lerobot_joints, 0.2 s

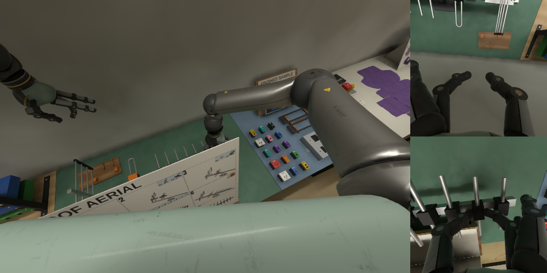R joints 79 15 -113 88 -69 -11 -126, 481 -80 139, 1 -9 -100, 34 -94 8, 15, tips 0 -17 143, 23 82 144, 0 15 146, -23 78 145. L joints 128 64 -130 93 -84 15 45, 505 480 413, 0 0 -100, -35 94 0, 26, tips 0 22 145, 23 -102 129, 0 -21 146, -23 -103 129. Torso joints 936. Base. Camera 124 -2 847, 52 -4 -85, -7 -100 0
{"right_j1.pos": 79.5, "right_j2.pos": 14.9, "right_j3.pos": -113.0, "right_j4.pos": 87.9, "right_j5.pos": -68.6, "right_j6.pos": -11.1, "right_j7.pos": -126.3, "right_grip.pos": 12, "right_thumb_x.pos": 0.0, "right_thumb_y.pos": -17.4, "right_thumb_z.pos": 143.4, "right_index_x.pos": 23.0, "right_index_y.pos": 82.0, "right_index_z.pos": 143.8, "right_middle_x.pos": 0.0, "right_middle_y.pos": 14.9, "right_middle_z.pos": 145.8, "right_ring_x.pos": -23.0, "right_ring_y.pos": 78.0, "right_ring_z.pos": 144.8, "left_j1.pos": 127.7, "left_j2.pos": 64.1, "left_j3.pos": -129.6, "left_j4.pos": 92.6, "left_j5.pos": -84.0, "left_j6.pos": 15.1, "left_j7.pos": 44.6, "left_grip.pos": 21, "left_thumb_x.pos": 0.0, "left_thumb_y.pos": 22.5, "left_thumb_z.pos": 145.0, "left_index_x.pos": 23.0, "left_index_y.pos": -102.4, "left_index_z.pos": 129.0, "left_middle_x.pos": 0.0, "left_middle_y.pos": -21.4, "left_middle_z.pos": 146.4, "left_ring_x.pos": -23.0, "left_ring_y.pos": -102.6, "left_ring_z.pos": 129.2, "t1.pos": 936.2, "forward.pos": 0.0, "left.pos": 0.0, "turn_left.pos": 0.0}

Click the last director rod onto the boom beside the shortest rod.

{"right_j1.pos": 78.6, "right_j2.pos": 14.4, "right_j3.pos": -113.4, "right_j4.pos": 86.7, "right_j5.pos": -67.8, "right_j6.pos": -11.5, "right_j7.pos": -126.8, "right_grip.pos": 0, "right_thumb_x.pos": 0.0, "right_thumb_y.pos": 14.7, "right_thumb_z.pos": 125.4, "right_index_x.pos": 23.0, "right_index_y.pos": 81.6, "right_index_z.pos": 144.0, "right_middle_x.pos": 0.0, "right_middle_y.pos": -31.5, "right_middle_z.pos": 110.2, "right_ring_x.pos": -23.0, "right_ring_y.pos": 78.7, "right_ring_z.pos": 144.5, "left_j1.pos": 127.6, "left_j2.pos": 64.1, "left_j3.pos": -129.6, "left_j4.pos": 92.5, "left_j5.pos": -83.9, "left_j6.pos": 15.1, "left_j7.pos": 44.5, "left_grip.pos": 21, "left_thumb_x.pos": 0.0, "left_thumb_y.pos": 22.3, "left_thumb_z.pos": 145.0, "left_index_x.pos": 23.0, "left_index_y.pos": -101.9, "left_index_z.pos": 129.4, "left_middle_x.pos": 0.0, "left_middle_y.pos": -21.2, "left_middle_z.pos": 146.4, "left_ring_x.pos": -23.0, "left_ring_y.pos": -101.8, "left_ring_z.pos": 129.8, "t1.pos": 936.2, "forward.pos": 0.0, "left.pos": 0.0, "turn_left.pos": 0.0}
